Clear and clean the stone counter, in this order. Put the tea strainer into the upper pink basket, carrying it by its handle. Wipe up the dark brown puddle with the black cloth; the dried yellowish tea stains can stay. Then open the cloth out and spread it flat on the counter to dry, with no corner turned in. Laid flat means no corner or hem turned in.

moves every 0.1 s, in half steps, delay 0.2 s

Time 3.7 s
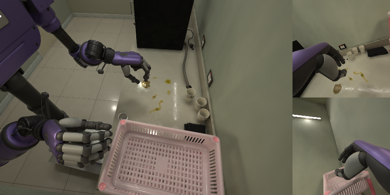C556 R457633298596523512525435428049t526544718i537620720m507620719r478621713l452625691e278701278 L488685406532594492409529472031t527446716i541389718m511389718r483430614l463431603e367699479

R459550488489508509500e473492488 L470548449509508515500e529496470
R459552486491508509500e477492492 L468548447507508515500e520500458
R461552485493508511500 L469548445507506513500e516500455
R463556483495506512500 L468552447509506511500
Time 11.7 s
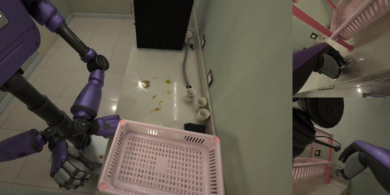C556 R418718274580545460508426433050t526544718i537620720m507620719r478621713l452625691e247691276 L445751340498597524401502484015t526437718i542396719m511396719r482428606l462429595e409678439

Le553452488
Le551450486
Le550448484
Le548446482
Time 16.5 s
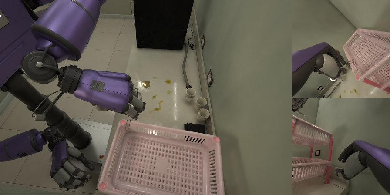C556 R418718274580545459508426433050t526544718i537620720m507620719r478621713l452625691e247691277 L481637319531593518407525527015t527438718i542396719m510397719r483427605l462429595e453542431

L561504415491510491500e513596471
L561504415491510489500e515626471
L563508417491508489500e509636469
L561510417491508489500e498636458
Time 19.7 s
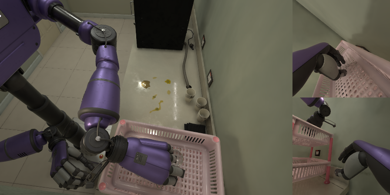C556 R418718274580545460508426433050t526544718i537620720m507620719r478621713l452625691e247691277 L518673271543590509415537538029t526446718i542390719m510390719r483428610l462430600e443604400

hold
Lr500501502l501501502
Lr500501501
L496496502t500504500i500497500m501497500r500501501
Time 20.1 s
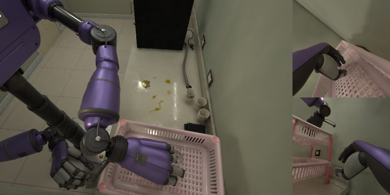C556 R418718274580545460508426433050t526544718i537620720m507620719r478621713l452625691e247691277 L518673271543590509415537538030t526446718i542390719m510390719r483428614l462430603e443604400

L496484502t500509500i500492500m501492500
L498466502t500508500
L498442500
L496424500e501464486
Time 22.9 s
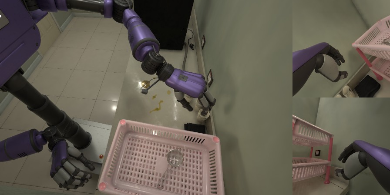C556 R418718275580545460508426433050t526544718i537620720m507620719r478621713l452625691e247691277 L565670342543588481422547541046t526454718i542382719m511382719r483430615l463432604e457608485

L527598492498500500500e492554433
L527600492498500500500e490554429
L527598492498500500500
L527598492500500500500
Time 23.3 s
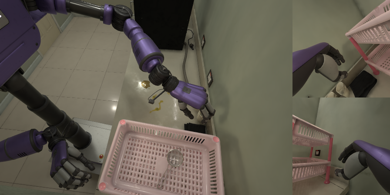C556 R418718274580545460508426433050t526544718i537620720m507620719r478621713l452625691e247691277 L572692340540590481421544542046t526454718i542382719m511382719r483430615l463432604e456617477

L527596492500500500500
L525596492498500500500e483548396
L521590494498498500500e479544392
L517580493500498498500e476542386
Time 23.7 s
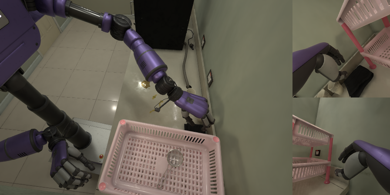C556 R418718275580545460508426433050t526544718i537620720m507620719r478621713l452625691e247691277 L579714338536591481420540544046t526454718i542382719m511382719r483430616l463432604e454625466

L510558495500498498500e477534394
L504536496e478524408
L498514500
hold
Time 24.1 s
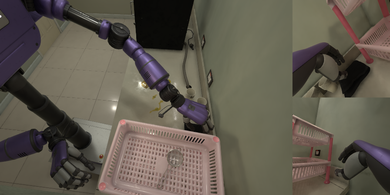C556 R418718274580545460508426433050t526544718i537620720m507620719r478621713l452625691e247691277 L583731337533592481419539545046t526454718i542382719m511382719r483430616l463431604e451631452

hold
hold
hold
L490506501
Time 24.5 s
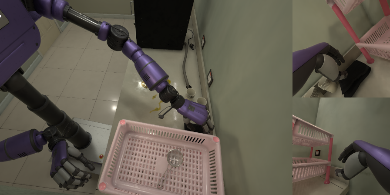C556 R418718275580545460508426433050t526544718i537620720m507620719r478621713l452625691e247691277 L584731337535592481420540544046t526454718i542382719m511382719r483430616l463432604e450633450

L490512503
L488528503
L488542501
L486552501500502500500
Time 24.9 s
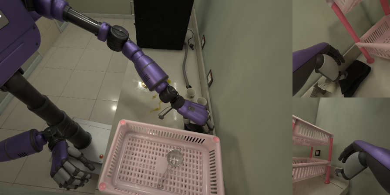C556 R418718275580545460508426433050t526544718i537620720m507620719r478621713l452625691e247691277 L584733337535592481420540544046t526454718i542382719m511382719r483430616l463432604e449633449

L484552503500500500500
L477550506500500500500
L471538508502498502500
L469516507502498502500
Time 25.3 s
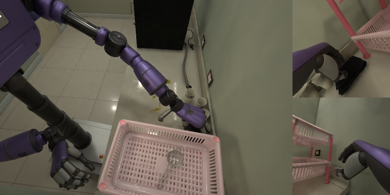C556 R418718274580545460508426433050t526544718i537620720m507620719r478621713l452625691e247691277 L583744337534592481420539545046t526454718i542382719m511382719r483430616l463432604e446638442

L461504509504498504500
L453510510
L451510508503502506500t500502500
L439514511505502510500
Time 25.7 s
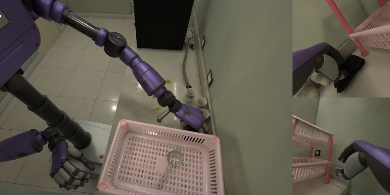C556 R418718274580545460508426433050t526544718i537620720m507620719r478621713l452625691e247691277 L580746338533593482419538544045t526453717i542382719m511382719r483430616l463432604e445640443

L427512514505502512500
L416516515507502517500e513476515
L416518519507502517500e517472509
L420516521506500519500e515474509
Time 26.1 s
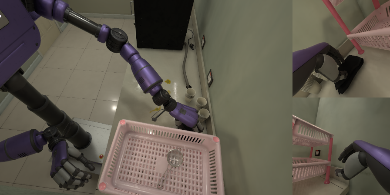C556 R418718274580544460508426433050t526544718i537620720m507620719r478621713l452625691e247691276 L570746341530594485417534544046t526454717i542382719m511382719r483430616l463432604e446640455

L421518527508498519500e509482509
L427516536506492519500e507486509
L430512542506488519500
L436512549506486519500t501500501
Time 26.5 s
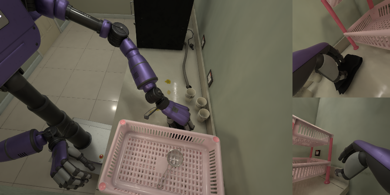C556 R418718274580544460508426434050t526544718i537620720m507620719r478621713l452625691e247691277 L555747346524596488413526542046t526454717i542382719m511382719r483430616l463432604e447638467

L443512551507484517500
L447512558505480514500
L449512558505478514500t500501500e497502508
L451510560505478514500e502498504
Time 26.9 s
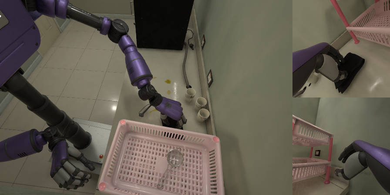C556 R418718274580544460508426434050t526544718i537620720m507620719r478621713l452625691e247691277 L544747357518598492407519530045t527454718i542382719m511382719r483430616l463432604e446638477

L453508560505478514500e500500504
L453510562507476513500e498504502
L453510560507476513500t499501500e496506500
L455508560505478512500e496506502
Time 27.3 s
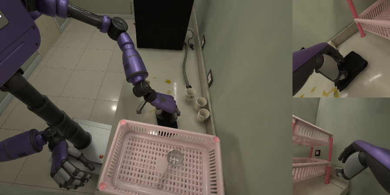C556 R418718274580544460508426433050t526544718i537620720m507620719r478621713l452625691e247691277 L535748370512599495402513513046t527454718i542382719m511382719r483430616l463432604e444639486

L457506563505478512500e496504504
L458508565505478510500t499502500e496506504
L461508563505480510500e496506504
L465508561505482508500t499501500e498502504
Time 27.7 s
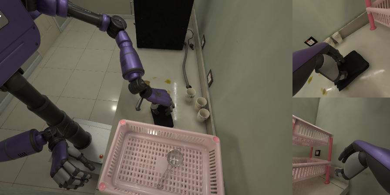C556 R418718274580545460508426433050t526544718i537620720m507620719r478621713l452625691e247691277 L526749383508600498400508495046t526454718i542382719m511382719r483430616l463432604e441641493

L471506558505484508500
L473506558505484506500
L475504558503486506500
L473506558504486504500i499500500
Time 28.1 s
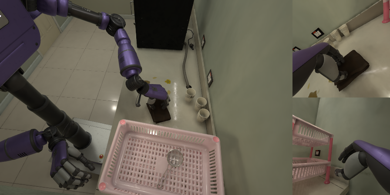C556 R418718274580544460508426433050t526544718i537620720m507620719r478621713l452625691e247691277 L520749395505600499402505481046t526455718i542382719m511382719r483430616l463432604e439641500

L477504562504486502500e495500512
L477504558502486504500m499500501e497498512
L479504560502486504500e495500512
L477506560504486504500e493502511
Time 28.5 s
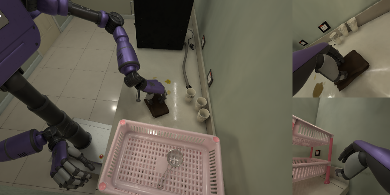C556 R418718274580545460508426433050t526544718i537620720m507620719r478621713l452625691e247691277 L517749408505600500405504470046t526455718i541382719m511382719r483430616l463432604e436641507

L477506560504486502500i500501500e493500509
L478504550502488502500
L482504543502490504500t500500499i501500500m500499500
L488506527t500499500
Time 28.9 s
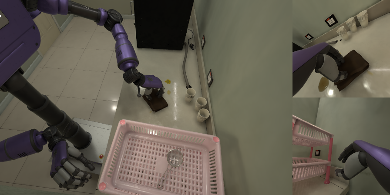C556 R418718274580544460508426434050t526544718i537620720m507620719r478621713l452625691e247691277 L513749420504600500408504460046t526455718i541382719m511382720r483430616l463432604e432641515

L491504511504498502500m501499499
hold
hold
L485502511t500501500
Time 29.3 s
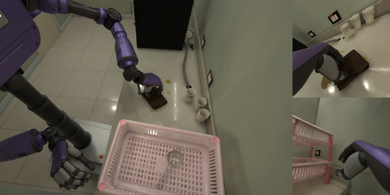C556 R418718275580545460508426434050t526544718i537620720m507620719r478621713l452625691e247691277 L512749424503600500410503457045t526454718i542382719m511382719r483430616l463432604e430640518

L474502524i499500500
L467502533500498500500
L465502533
L465502533500498502500m499501501e495496514
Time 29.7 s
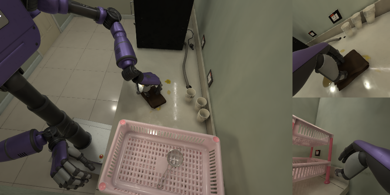C556 R418718274580545460508426433050t526544718i537620720m507620719r478621713l452625691e247691277 L509749427503600501410503457046t526454718i541382719m512381719r483430616l463431604e429640520

L465504533
L465502537502498502500t500501500
L463502537
L465504537502496502500
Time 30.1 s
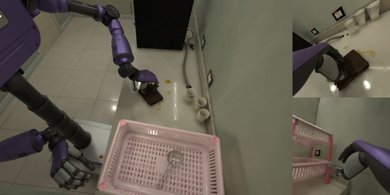C556 R418718274580545460508426433050t526544718i537620720m507620719r478621713l452625691e247691277 L503749434503600501411503456045t526454717i541382719m511382720r483430616l463431604e426639527

L465504533i501500500
L467502535t499501501
L465502537500498502500e493492513
L465502539e495490514
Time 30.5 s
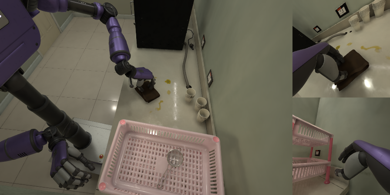C556 R418718274580545460508426433050t526544718i537620720m507620719r478621713l452625691e247691277 L496749441504600501411504454046t527454717i542382719m511382720r483430616l463432604e421638534

L469502539500498502500t499501500m501500500
L474504542
L479502540502498502500
L485502539i499500500m500499499
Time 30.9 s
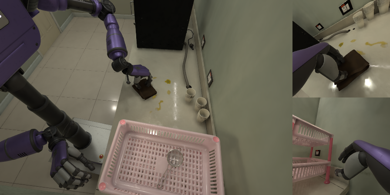C556 R418718274580545460508426433050t526544718i537620720m507620719r478621713l452625691e247691277 L490749449504600500412503453046t526454718i542382719m511382720r483430616l463432604e417635541

L493502536
L501502534
L507502533
L511502531t499500499m500499501
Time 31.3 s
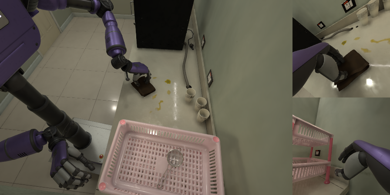C556 R418718274580545460508426433050t526544718i537620720m507620719r478621713l452625691e247691277 L488750457503600501412503452046t526455718i541383719m511382718r483430616l463432604e413632546

L516500527500502500500i500499500e510490497
L518500526m499499501
L522500524500502500500
L522500524502502500500t501498500i501500500m499500500
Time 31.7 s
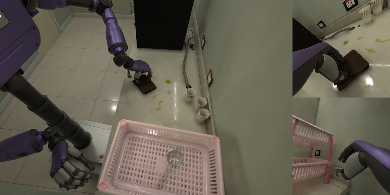C556 R418718274580545460508426433050t526544718i537620720m507620719r478621713l452625691e247691277 L492750463502600501412503453046t526455717i541383719m511382719r483430616l463432604e411629549

L524498522500504498500t501494500i500502500m500502500r500500496l500500497
L526500520500504498500t501490498i500504499m500504499r500500495l501499495
L529500518500504498500t501491498i499504499r500500495
L533500517500504498500t500496499i500502500r500500495l501499496
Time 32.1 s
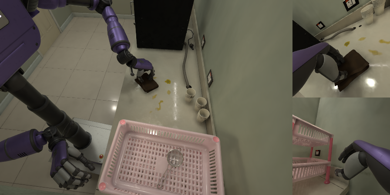C556 R418718274580545460508426433050t526544718i537620720m507620719r478621713l452625691e247691277 L497750467502600501411502455041t526452717i541384719m510384718r483430613l463431602e411627551

L535500517500504498500t500501501i500500501r500499495l501499496
L535498517500504498500t500503501i500498501m501498501r499499495l500499496
L535498515500504498500m501499501r499499496l500499496e522500482
L537500513500506496500i500499500r499498498l500500499
